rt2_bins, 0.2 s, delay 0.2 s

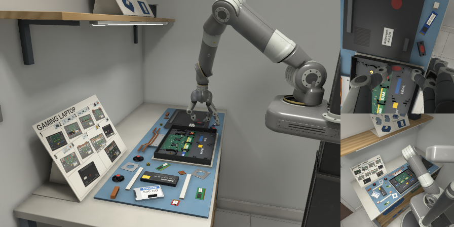R 536 -161 93, 6 -11 -99, -92 -40 -1, 29, tips 0 -26 176, 30 97 176, 0 27 178, -30 95 176. Base. Camera 40 1160 593, 43 -84 -32, -89 -46 2

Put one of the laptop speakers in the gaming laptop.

0 118 132 123 128 128 120 231 128 128 128 128 128 128 128 128 128 128 128 128 128 128 128
